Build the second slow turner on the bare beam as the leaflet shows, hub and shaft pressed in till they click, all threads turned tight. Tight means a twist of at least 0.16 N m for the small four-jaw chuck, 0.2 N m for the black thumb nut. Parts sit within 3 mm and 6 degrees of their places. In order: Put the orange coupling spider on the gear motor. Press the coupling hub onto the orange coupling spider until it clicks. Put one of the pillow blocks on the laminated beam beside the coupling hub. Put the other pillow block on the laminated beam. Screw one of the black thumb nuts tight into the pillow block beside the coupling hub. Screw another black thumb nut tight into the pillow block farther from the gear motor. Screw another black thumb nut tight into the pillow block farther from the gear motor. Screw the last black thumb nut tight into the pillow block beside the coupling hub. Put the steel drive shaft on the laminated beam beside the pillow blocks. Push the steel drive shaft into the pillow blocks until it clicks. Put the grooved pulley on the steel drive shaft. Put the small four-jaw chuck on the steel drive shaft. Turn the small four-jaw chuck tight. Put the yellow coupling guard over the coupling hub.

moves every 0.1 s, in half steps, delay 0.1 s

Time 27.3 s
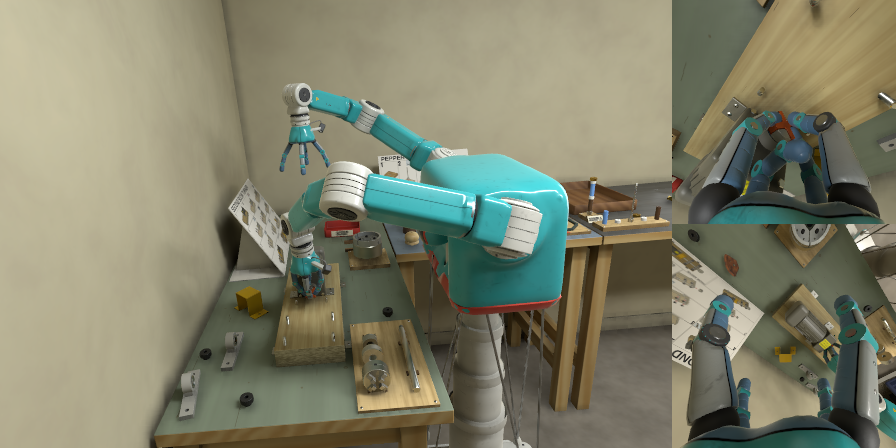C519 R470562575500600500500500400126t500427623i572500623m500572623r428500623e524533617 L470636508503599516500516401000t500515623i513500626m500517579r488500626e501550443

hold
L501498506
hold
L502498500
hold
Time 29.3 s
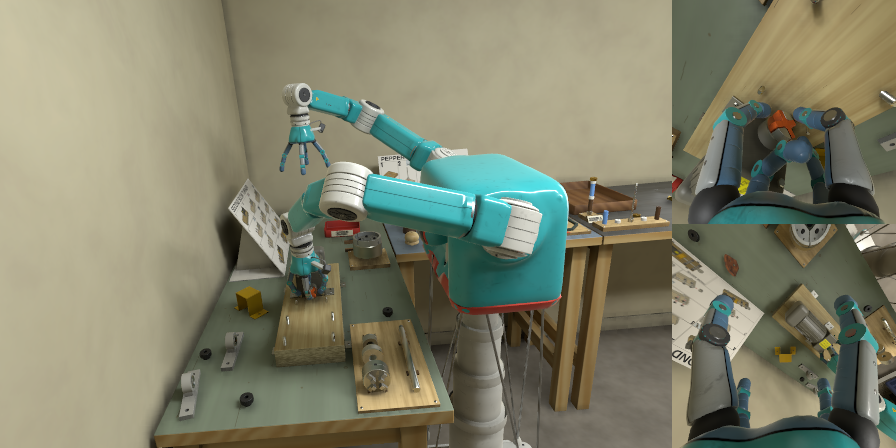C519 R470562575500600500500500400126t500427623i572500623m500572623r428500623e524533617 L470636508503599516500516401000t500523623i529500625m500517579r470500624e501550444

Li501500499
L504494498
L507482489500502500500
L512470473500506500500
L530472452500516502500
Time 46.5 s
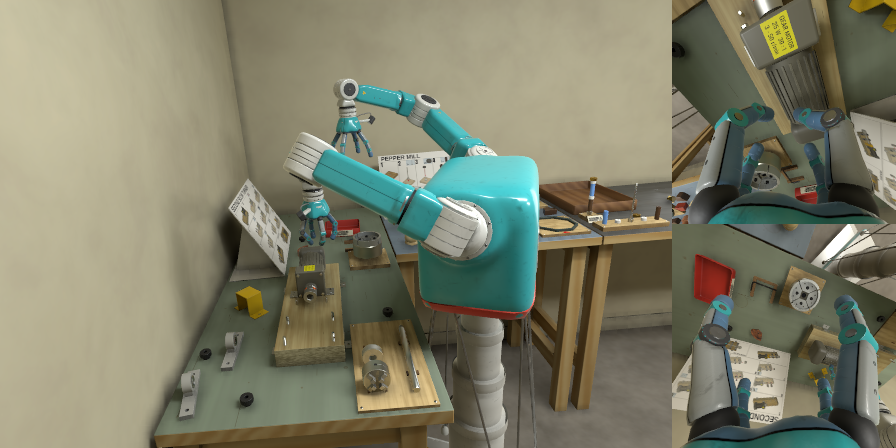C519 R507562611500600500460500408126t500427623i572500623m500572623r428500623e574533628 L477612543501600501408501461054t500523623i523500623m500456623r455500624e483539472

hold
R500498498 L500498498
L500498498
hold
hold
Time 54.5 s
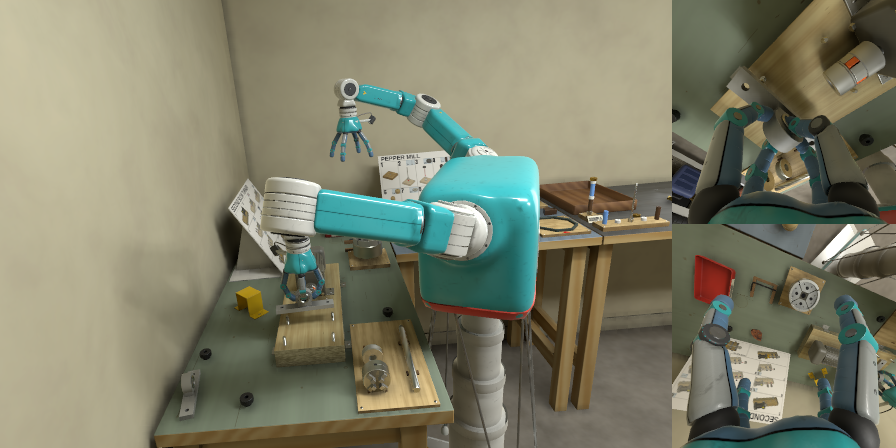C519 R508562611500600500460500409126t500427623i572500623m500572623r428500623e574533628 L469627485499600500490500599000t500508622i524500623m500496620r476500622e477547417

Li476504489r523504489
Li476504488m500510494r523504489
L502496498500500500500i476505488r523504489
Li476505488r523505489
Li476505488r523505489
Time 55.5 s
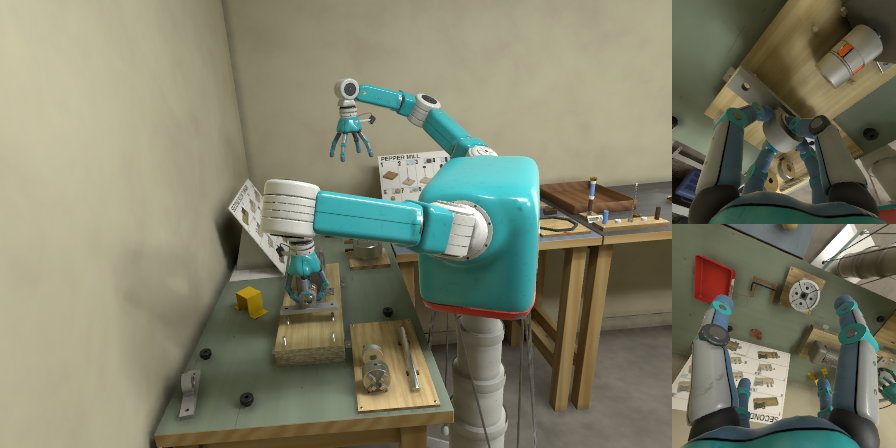C519 R508562611500600500460500409126t500427623i572500623m500572623r428500623e574533628 L471629486500600500498500600000t500508622i524500623m500496620r476500622e476548418

Lt500490494i476505488r523505488
L502498498502500502500i476505487r523505488
L500504498507500507500i476506487r523506488
L500508496507500507500i476506487r523506488e505496488
L502508498506502504500i476506488m500508495r523506488e502498496
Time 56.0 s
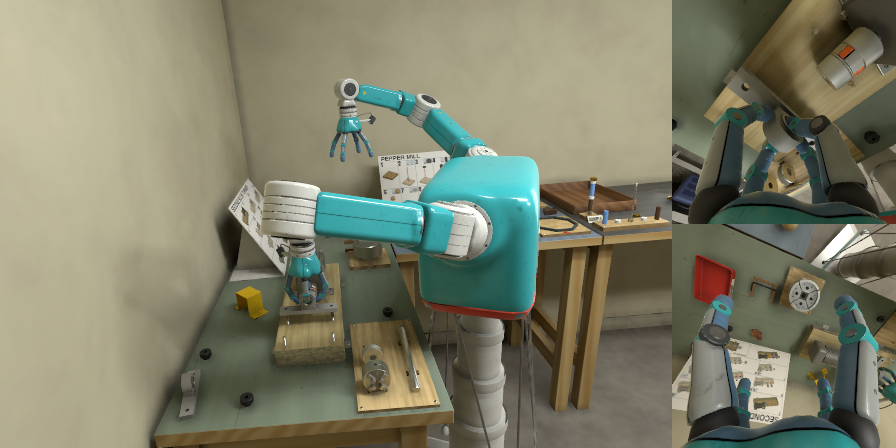C519 R508562611500600500460500409126t500427623i572500623m500572623r428500623e574533628 L471630485497600503497497600000t500508622i524500622m500496620r476500622e477549417

L502502500i476506488r523506488
L502500500i476506488r524506488
Li476506487r524506488
Li476506487r524506488
Li476506488r524506488
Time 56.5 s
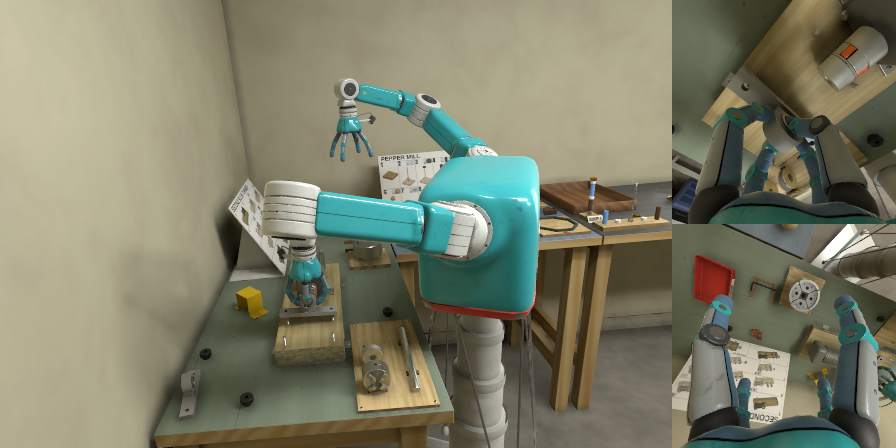C519 R508562611500600500460500409126t500427623i572500623m500572623r428500623e574533628 L471631485496600505498495600000t500508622i524500622m500496620r476500622e477548416

Li476506488r524506488
L502500498i476507488m500507496r524507488
Li476507488r524507488
L504502500t500490495i476507488r524507488
L502504500i476507488r524507488
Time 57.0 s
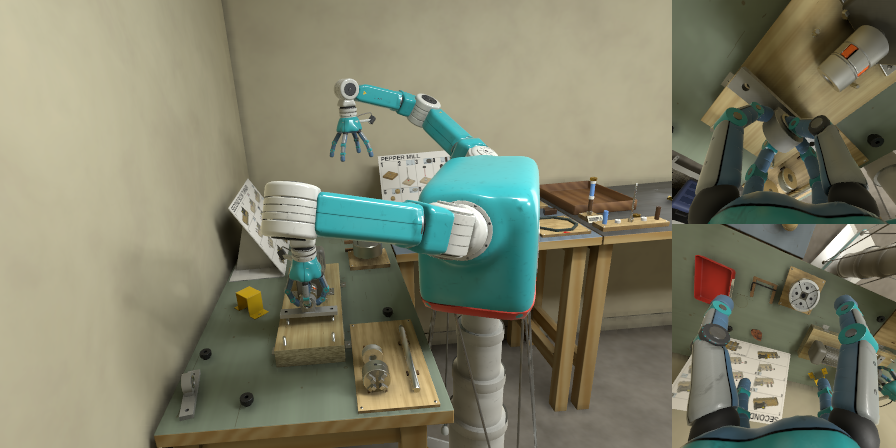C519 R508562611500600500460500409126t500427623i572500623m500572623r428500623e574533628 L471631485496600505498495600000t500508622i524500622m500496620r476500622e477549416

L500504500i476507488r524507488
L500504500i476507488r524507488
L500506500i476507488r524507488
L500508498i476507488r524507488
L500508498i476507488r524507488
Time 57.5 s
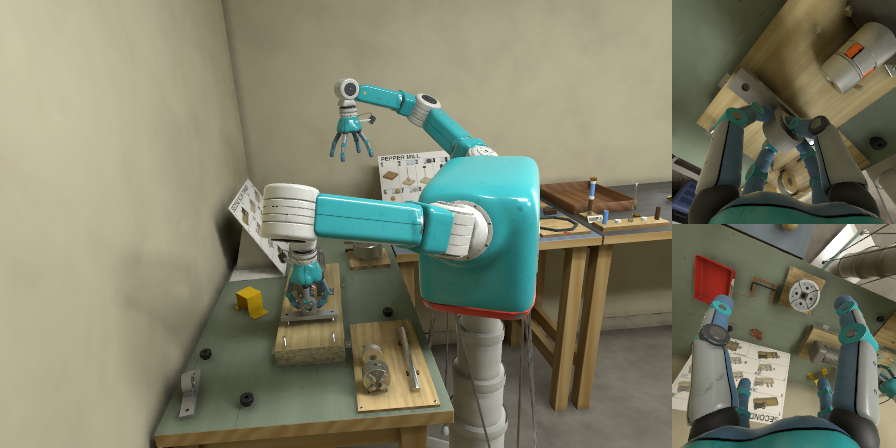C519 R508562611500600500460500409126t500427623i572500623m500572623r428500623e574533628 L471634485497600505498495600000t500508622i524500622m500495620r476500622e476550417

L502508500i476507488r524507488
L500508500i476507488r524507488
L500506500i476507488r524507488
L500504500500500502500i476507488r524507488
L500504500i476507488r524507488
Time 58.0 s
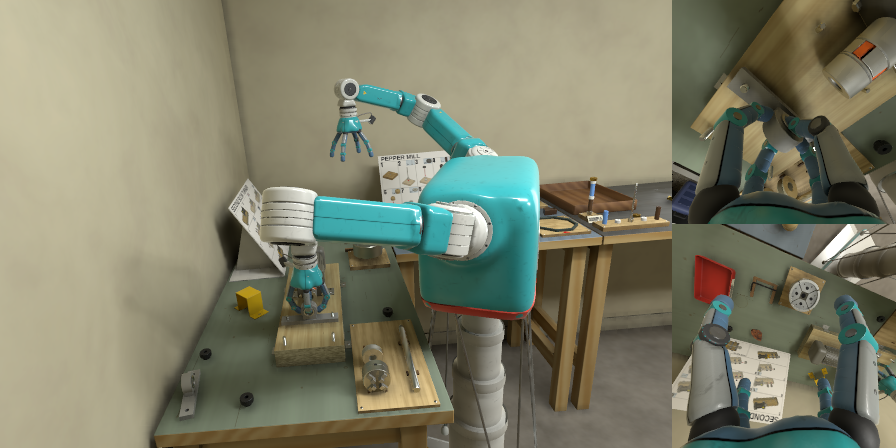C519 R508562611500600500460500409126t500427623i572500623m500572623r428500623e574533628 L471637485497600505498495600000t500508622i524500622m500495620r476500622e475551417

L500502498t500491495i476507487r524507488
L502502498i476507487r524507488
L502496500i476507487r524507488
Li476507487r524507488
Li476507487r524507488
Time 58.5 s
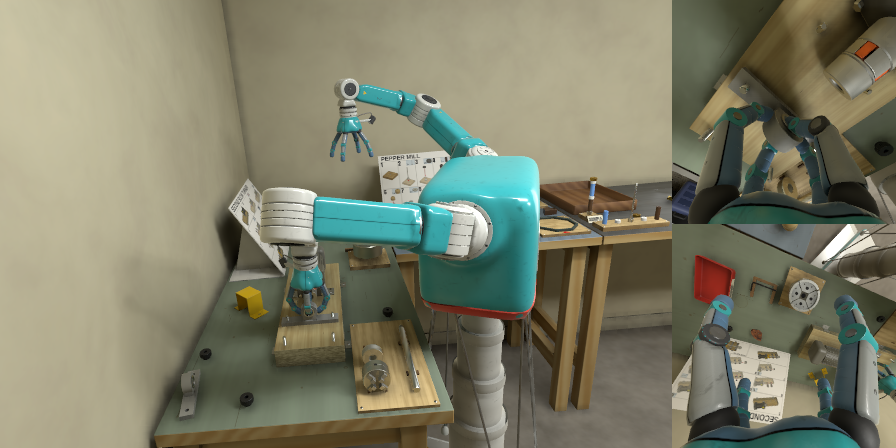C519 R508562611500600500460500409126t500427623i572500623m500572623r428500623e574533628 L471637485496600505498495600000t500508622i524500622m500496620r476500622e475552418

Li476507487r524507488
Li476507487r524507488
Li476507487r524507488
Lt500505499i497502498m500496500r503502498
L502498498i504500499r496500499
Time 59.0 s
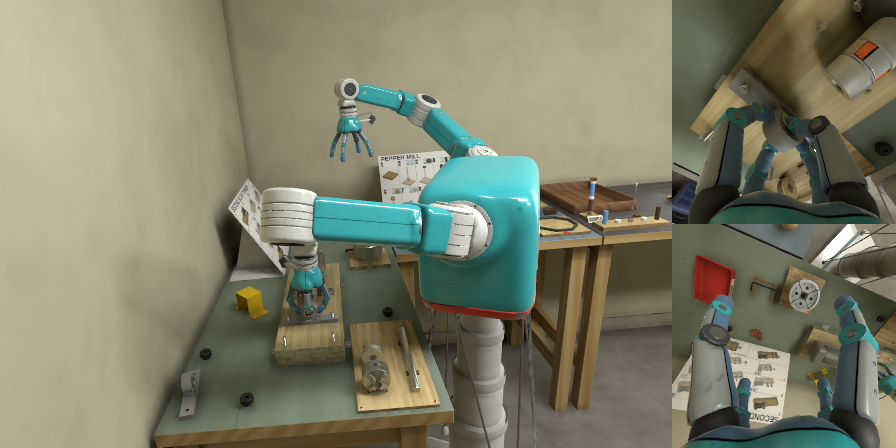C519 R508562611500600500460500409126t500427623i572500623m500572623r428500623e574533628 L471637485496600504498495600000t500508622i524500622m500496620r476500622e475552418

Lt500506499m500496500
Lt500506499i504500499m500496500r496500499
Lt500506499i506500500m500496500r494500500
Lt500509501i507500501m500496500r492500501
Lt500512503m500496500r494500502
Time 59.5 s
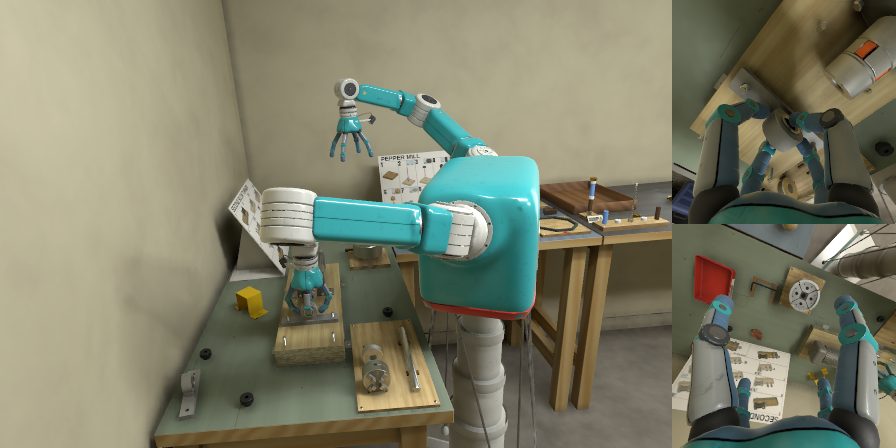C519 R508562611500600500460500409126t500427623i572500623m500572623r428500623e574533628 L471637485496600505498495600015t500518620i531500622m500490620r470500621e475552418

Lt500513503m500495501
Li501500501m500494501r499500501
Lm500493502
Lt500502500m500493502
Lm500493502
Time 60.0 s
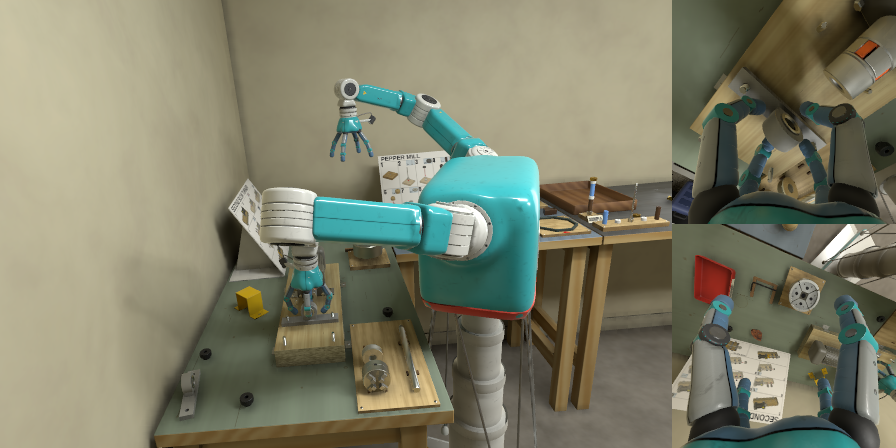C519 R508562611500600500460500409126t500427623i572500623m500572623r428500623e574533628 L471637485496600504498495600036t500532623i535500623m500483621r465500623e475552417

Lm500493501
L500494500m500488501
L498478498
L493462491498506502500
L472462476496522504500
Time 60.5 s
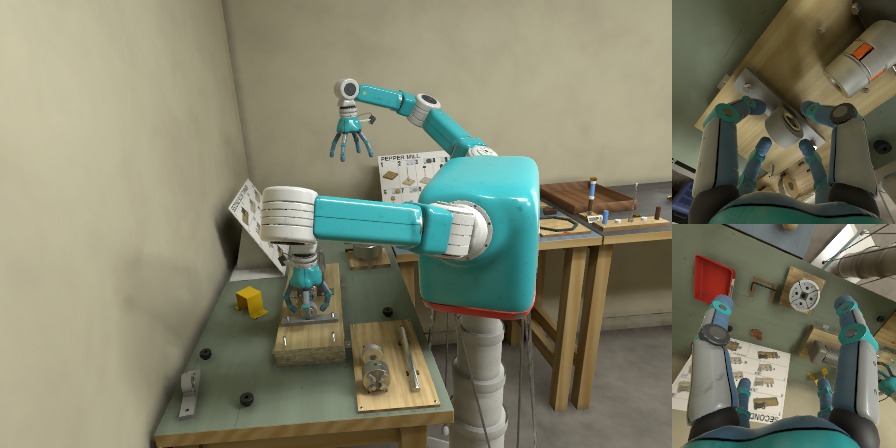C519 R508562611500600500460500409126t500427623i572500623m500572623r428500623e574533628 L470635485496600504499496600051t500533623i535500623m500469623r465500623e476551417

L449474458492538505500
L429488442487548507500
L419498433485556509500
L416502431485560511500e512504473
L414502430485562511500e512502475
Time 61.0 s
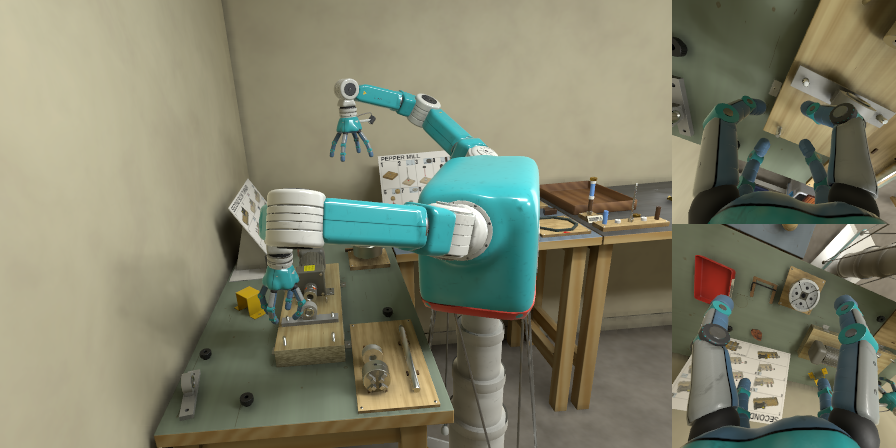C519 R508562611500600500460500409126t500427623i572500623m500572623r428500623e574533628 L456631473491600498533505594052t500533623i535500623m500467623r465500623e479550409

L414500430485562511500
L414502430485562511500
L414504428485562513500
L416502431485562513500
L418502431483560511500
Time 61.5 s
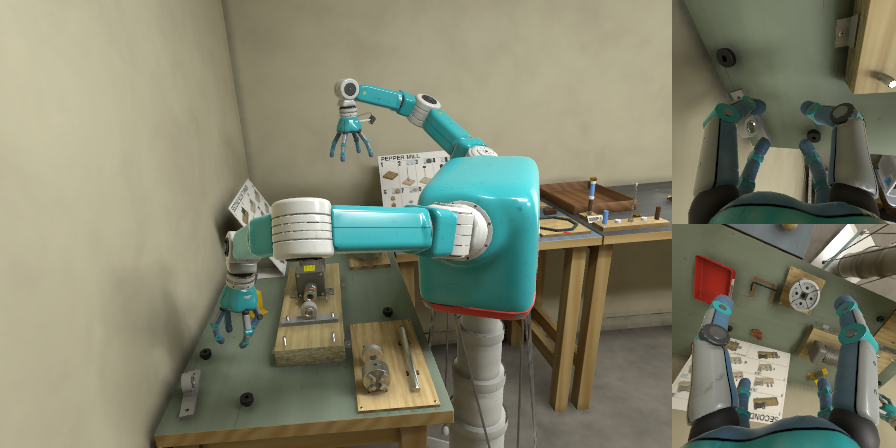C519 R508562611500600500460500409126t500427623i572500623m500572623r428500623e574533628 L429632453476597494580523555052t500533623i535500623m500467623r465500623e482552402

L421502435485556509500
L432510446489546509500e498510498
L445518459491536507500
L464522477494522503500
L481522490498508502500
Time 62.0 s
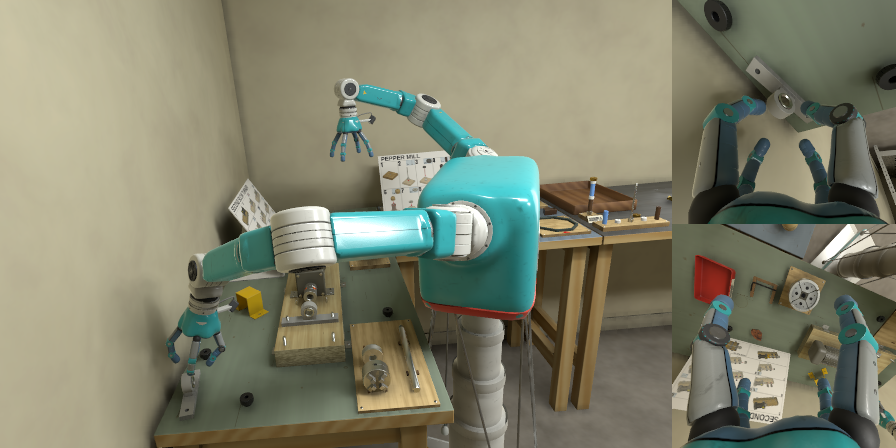C519 R508562611500600500460500409126t500427623i572500623m500572623r428500623e574533628 L410635438467594495593534514052t500533623i535500623m500467623r465500623e482556401

L494512497500502502500
hold
hold
hold
Lt500502500m500502500
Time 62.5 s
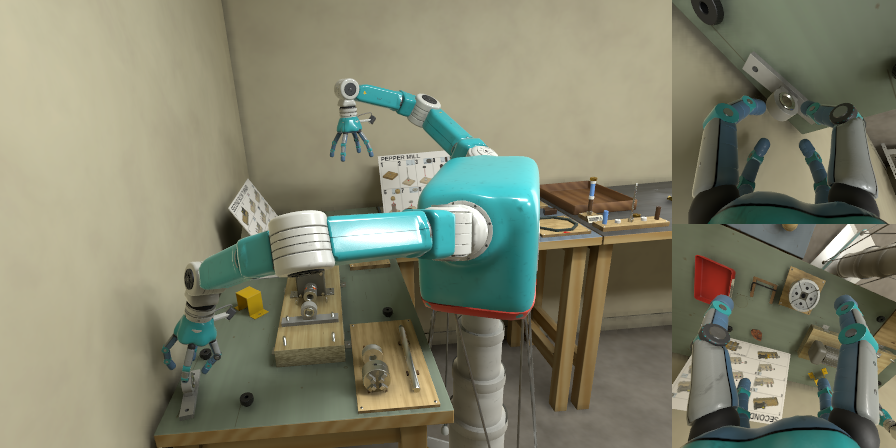C519 R508562611500600500460500409126t500427623i572500623m500572623r428500623e574533628 L408638438466594496593534512052t500533623i535500623m500467623r465500623e481558402

Lm500507500
hold
hold
Lm500502500
hold
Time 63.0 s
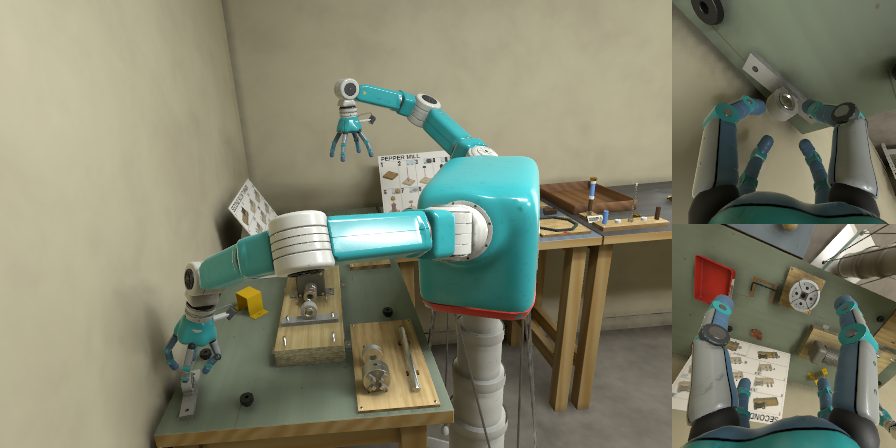C519 R508562611500600500460500409126t500427623i572500623m500572623r428500623e574533628 L408638438466594496593535512048t500535623i535500623m500473623r465500623e481558402

hold
hold
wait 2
L494512503500494500500
L487528507500488500500
L487540507500488500500
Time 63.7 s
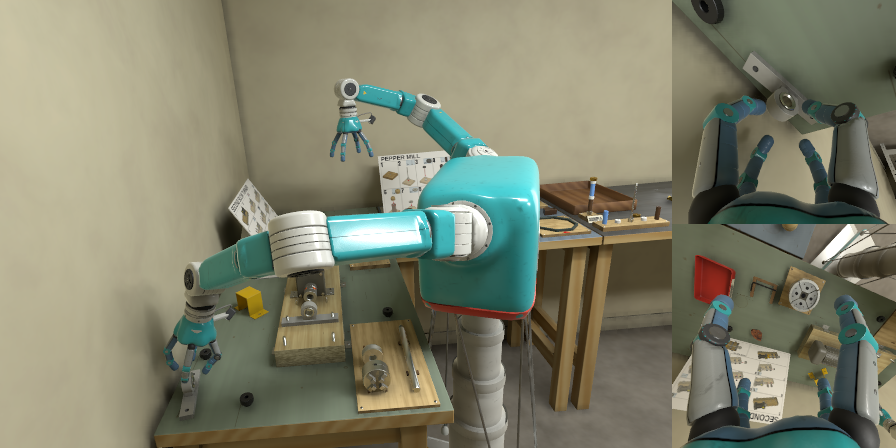C519 R508562611500600500460500409126t500427623i572500623m500572623r428500623e574533628 L408639438466594495593535514048t500535623i535500623m500474623r465500623e480559403

L490540503500492500500
L494532499
L496522500
hold
L502500500500500500500
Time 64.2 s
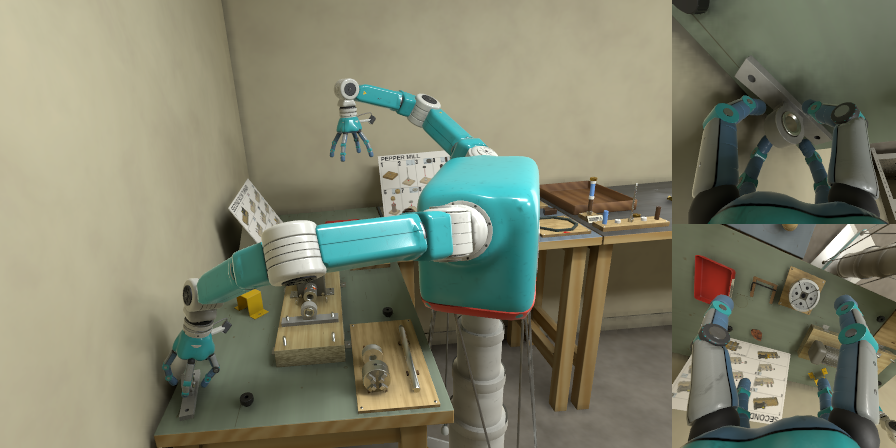C519 R508562611500600500460500409126t500427623i572500623m500572623r428500623e574533628 L405648439467594493592534520048t500535623i535500623m500474623r465500623e477564407

L502498500
hold
Lt500496500i496500500m500504500r504500500
Lt500495500i495500500m500505500
Lt500495500i495500500m500505500r504500500
Lt500495500i495500500m500505500r504500500
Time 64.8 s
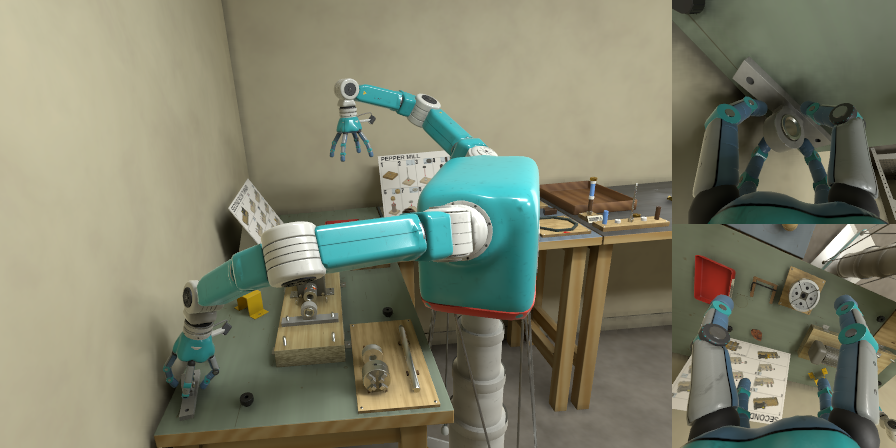C519 R508562611500600500460500409126t500427623i572500623m500572623r428500623e574533628 L405650439467594493592534520042t500532623i532500623m500476623r468500623e477565408

Lt500495500i495500500m500505500r504500500
Lt500495500i495500500m500505500r504500500
Lt500495500i495500500m500505500r504500500
Lt500495500i495500500m500505500r504500500
Lt500495500i500500499m500506500r504500500
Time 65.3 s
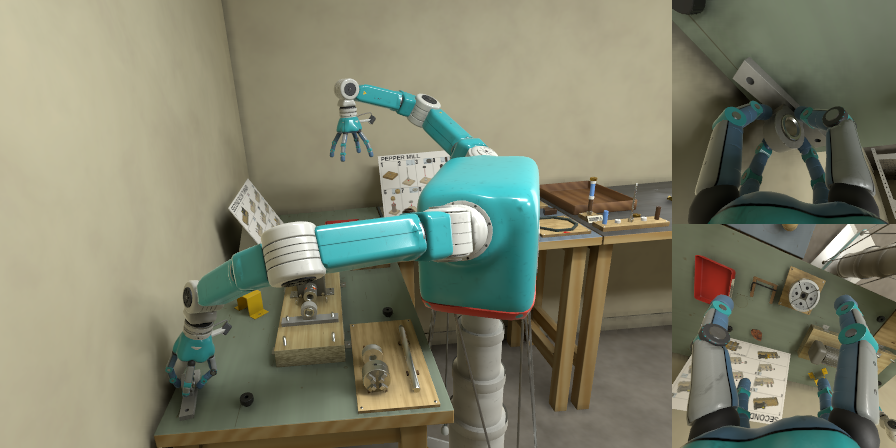C519 R508562611500600500460500409126t500427623i572500623m500572623r428500623e574533628 L405650439467594493592534520027t500524623i526500623m500483623r473500623e477565408

Lt500495500i501500500m500506500r499500500
Lt500499500m500506500r499500500
Lm500506500
Lt500494497i492500497m500508495r508500497
Lt500487494i483500493m500515490r517500494
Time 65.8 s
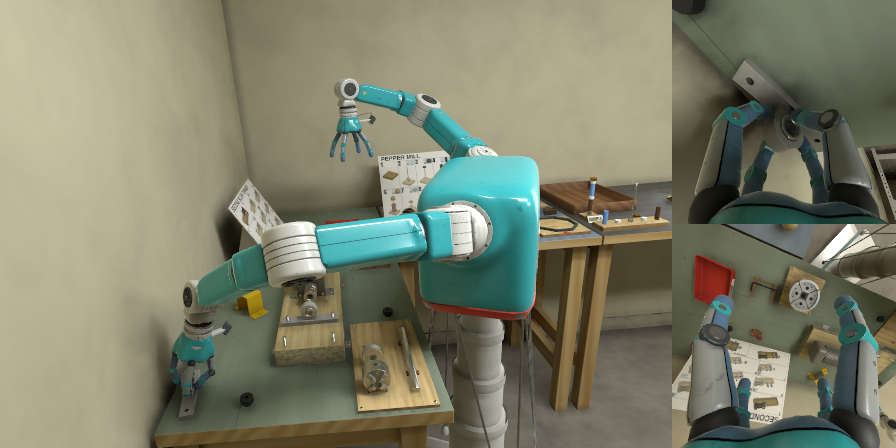C519 R508562611500600500460500409126t500427623i572500623m500572623r428500623e574533628 L405650439467594493592534520018t500521624i527500624m500489625r473500623e477565408

Lt500482491i477500489m500520485r524500489
Lm500519487
hold
L502492500t500488494i478500489m500520486
L506474499t500489494
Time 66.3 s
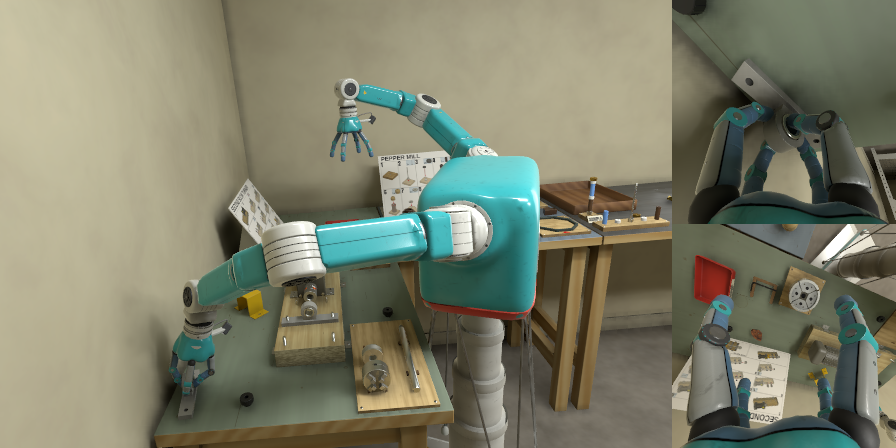C519 R508562611500600500460500409126t500427623i572500623m500572623r428500623e574533628 L405649439467594493592534520009t500514621i524500623m500492622r476500622e477564407

L516452501500496500500
L537438509500484502500
L560440521500468502500
L586452531500450500500
L603464539500438500500
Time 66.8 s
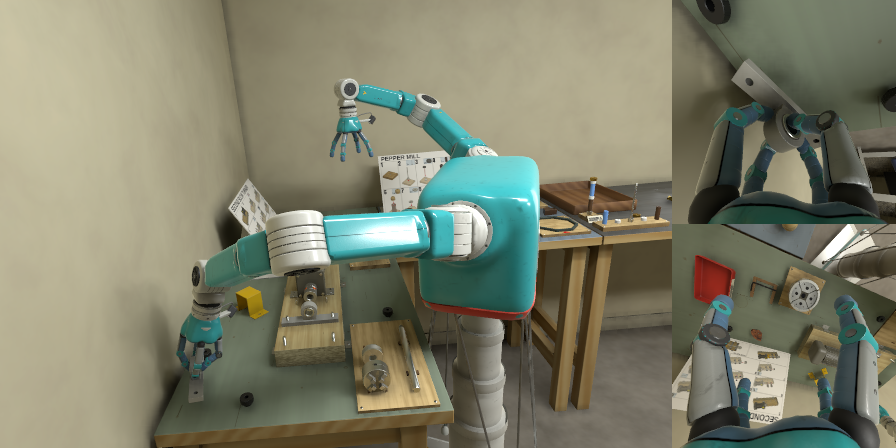C519 R508562611500600500460500409126t500427623i572500623m500572623r428500623e574533628 L413639441467594489589534531009t500515621i524500623m500492622r476500623e480557404

L611468544500432500500e501470514
L611470544500430500500e496472522
L613470544500430500500e494476526
L613472544500430500500
L611472544500430500500
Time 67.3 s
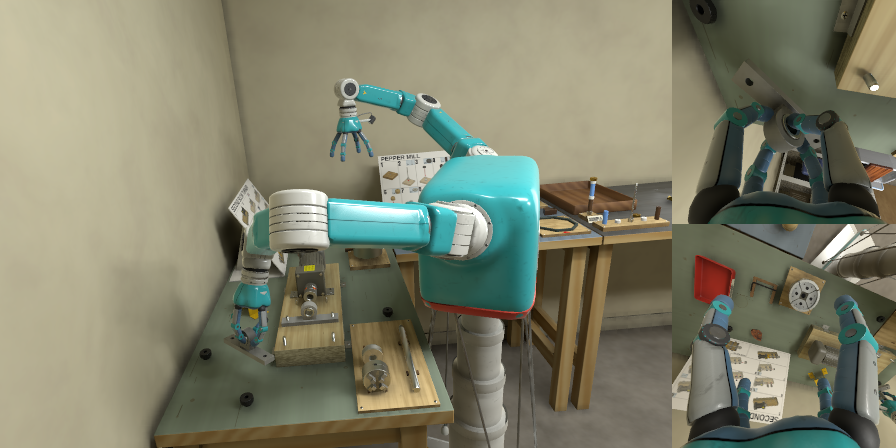C519 R508562611500600500460500409126t500427623i572500623m500572623r428500623e574533628 L438631451478594474560534573009t500515621i524500623m500492622r476500623e481550407

L607474541500434498500
L595480536500442498500
L578488529500452498500
L553502519500466498500
L531510513500480500500e494498518
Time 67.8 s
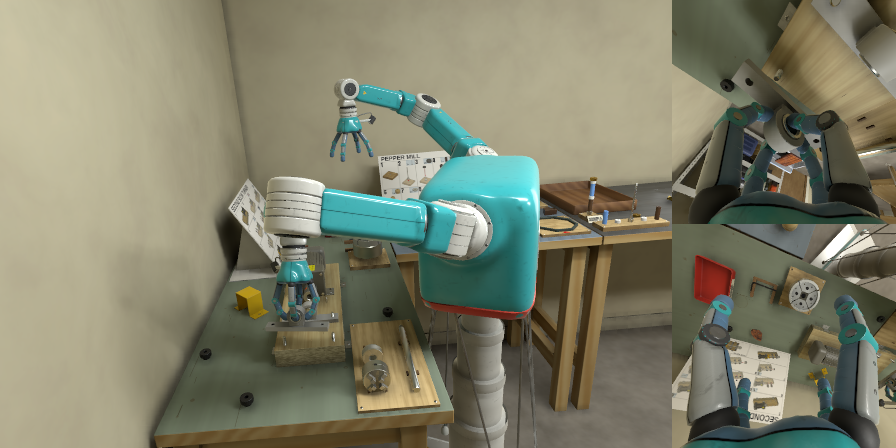C519 R508562611500600500460500409126t500427623i572500623m500572623r428500623e574533628 L468626461498594466506534594009t500515621i524500623m500492622r476500623e479546413

hold
hold
hold
L502496498
hold
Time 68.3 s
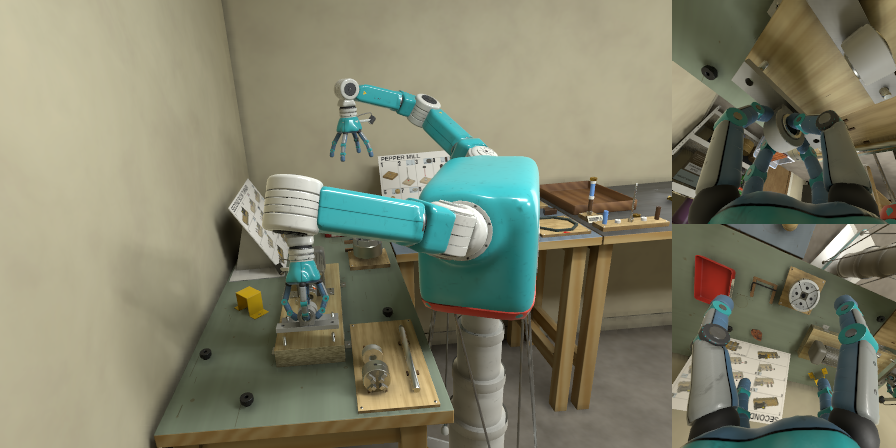C519 R508562611500600500460500409126t500427623i572500623m500572623r428500623e574533628 L472627463501594466498534594009t500515621i524500623m500492622r476500623e478546416

hold
hold
hold
L502500498506498501500
L502504496514498501500
L502508496516500503500
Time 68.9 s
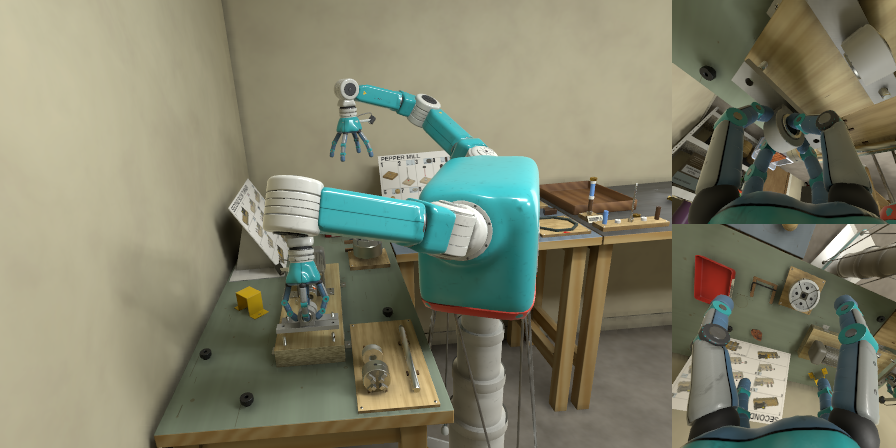C519 R508562611500600500460500409126t500427623i572500623m500572623r428500623e574533628 L472628463501595469497531595009t500515621i524500623m500492622r476500623e478546414

L502510496512500503500
L502510498508500503500
L502510500
hold
hold
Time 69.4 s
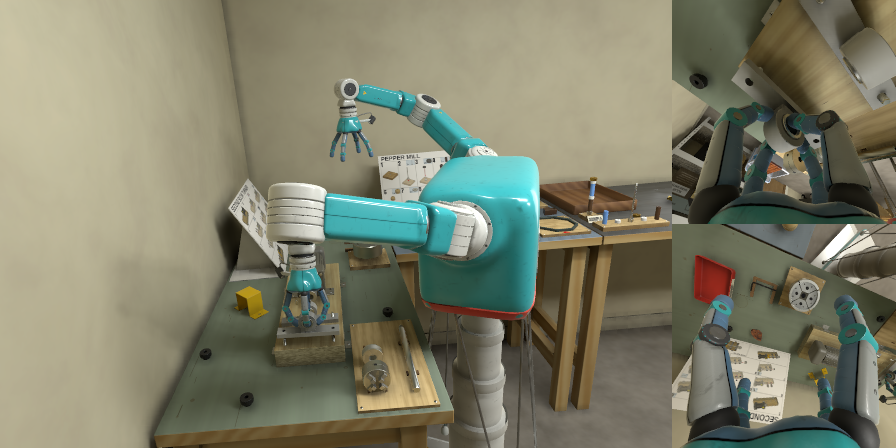C519 R508562611500600500460500409126t500427623i572500623m500572623r428500623e574533628 L472631463499597477496523597009t500515621i524500623m500492622r476500623e480548409

hold
L502498498
L502500498
L502500500
L502502500
L502504500
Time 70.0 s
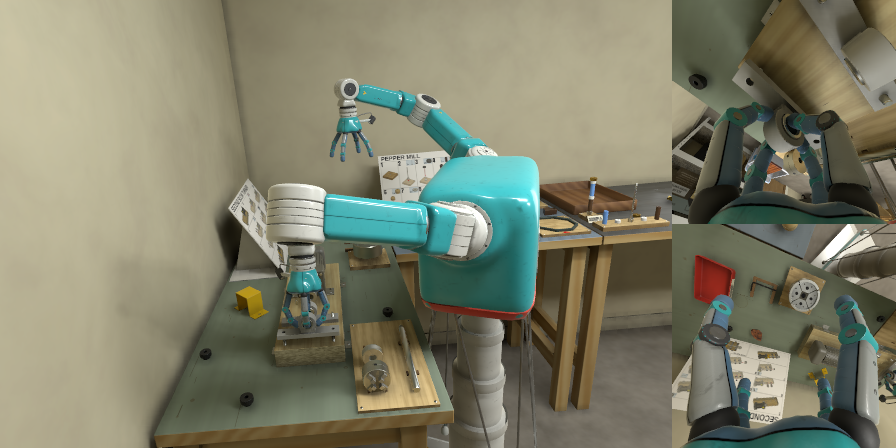C519 R508562611500600500460500409126t500427623i572500623m500572623r428500623e574533628 L472632463499597477496523597009t500515621i524500623m500492622r476500622e480548410

L502496500
hold
hold
hold
hold
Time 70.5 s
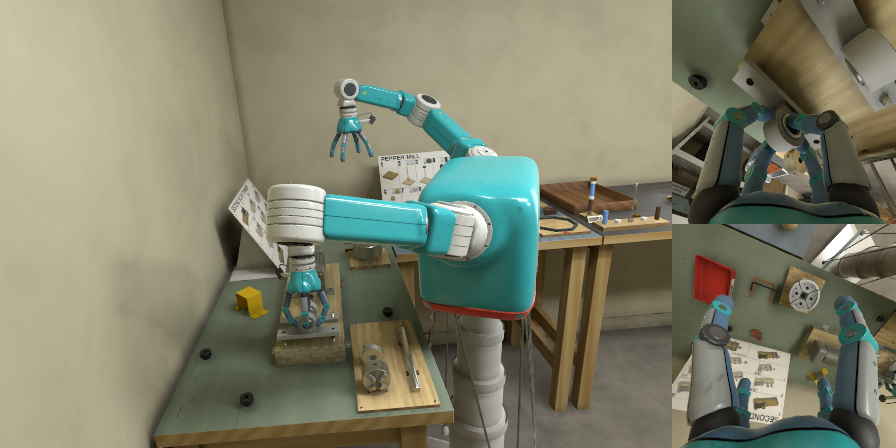C519 R508562611500600500460500409126t500427623i572500623m500572623r428500623e574533628 L472632463499597477497523597009t500515621i524500623m500492622r476500622e479549410

Lm500519487
hold
L504496498
hold
L504500498
L504502498
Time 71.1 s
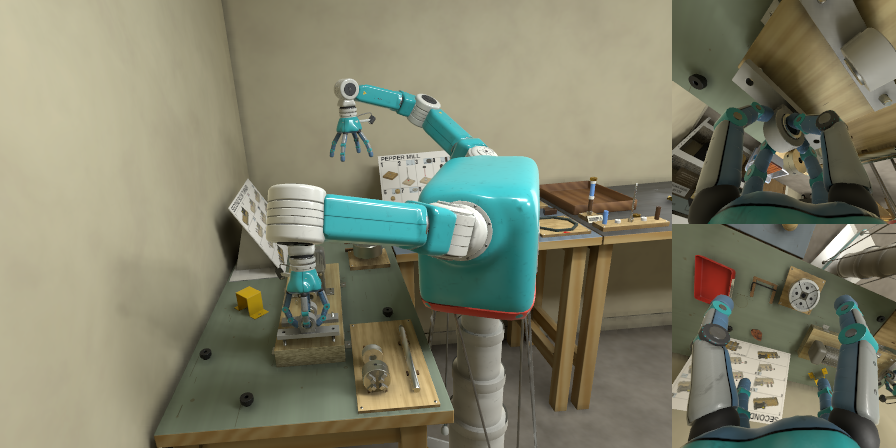C519 R508562611500600500460500409126t500427623i572500623m500572623r428500623e574533628 L472632463499597477496523597009t500515621i524500623m500492622r476500622e480548409

L504504498
L506506501
L504496500
hold
hold
hold
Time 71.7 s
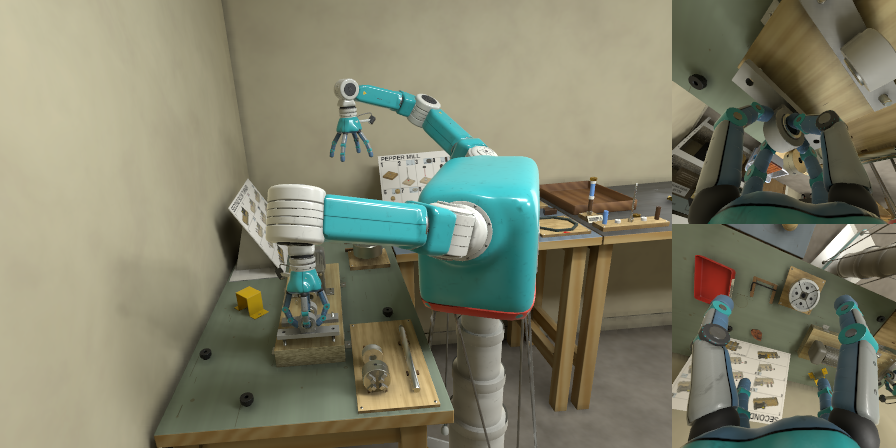C519 R508562611500600500460500409126t500427623i572500623m500572623r428500623e574533628 L472632463499597477496523597009t500515621i524500623m500492622r476500622e479549410

hold
hold
L506492499
L506488497
L504486498
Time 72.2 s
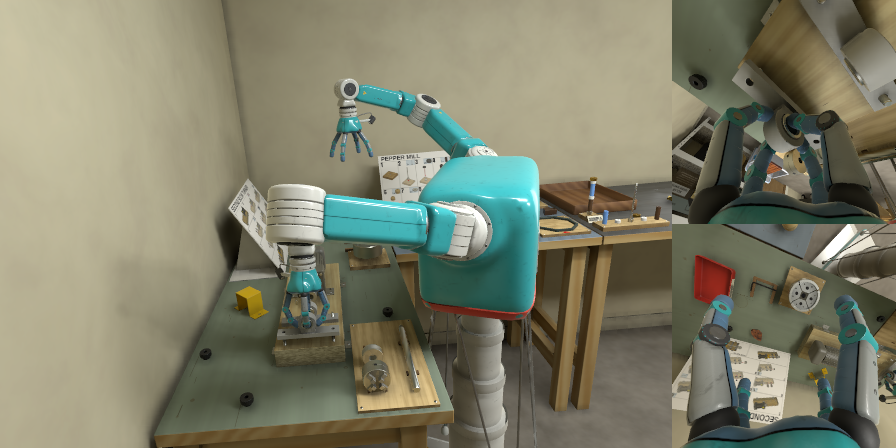C519 R508562611500600500460500409126t500427623i572500623m500572623r428500623e574533628 L472632463499597477496523597009t500515621i524500623m500492622r476500622e480548409

L502486500
L500490500
hold
hold
hold
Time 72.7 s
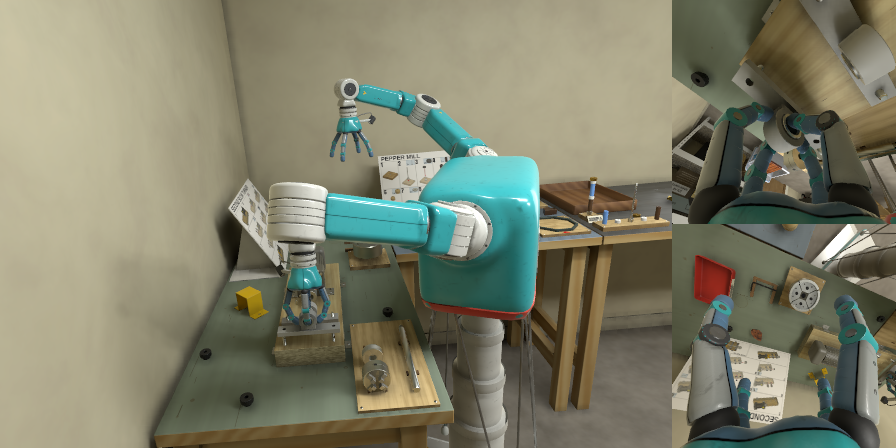C519 R508562611500600500460500409126t500427623i572500623m500572623r428500623e574533628 L472630463499597477496523597009t500515621i524500623m500492622r476500622e480548409

hold
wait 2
L500500500498500500500
L498504502496502498500
L498506502
L500504502
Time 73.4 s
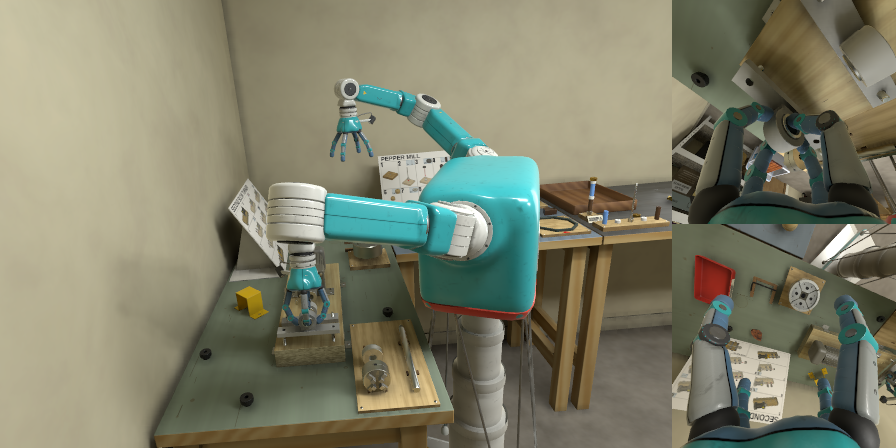C519 R508562611500600500460500409126t500427623i572500623m500572623r428500623e574533628 L472631463499597475497525597009t500515621i524500623m500492622r476500622e479548410

L502500500
hold
hold
hold
L502500498
hold
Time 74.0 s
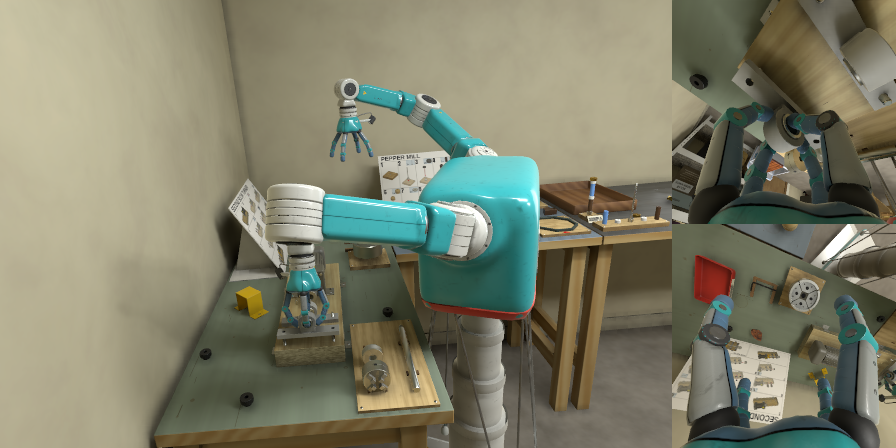C519 R508562611500600500460500409126t500427623i572500623m500572623r428500623e574533628 L472632463500597475498525597009t500515621i524500623m500492622r476500622e479549411

L502502500
L502502500
L502504500
L500506500
L502508500
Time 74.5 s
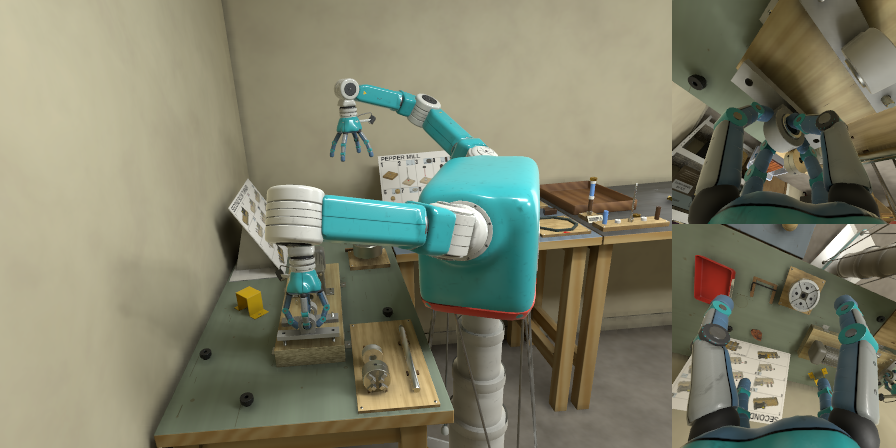C519 R508562611500600500460500409126t500427623i572500623m500572623r428500623e574533628 L472633463500597475497525597009t500515621i524500623m500492622r476500623e479549411

L502508500
L502508500
L502508500
L502508500
L502506500
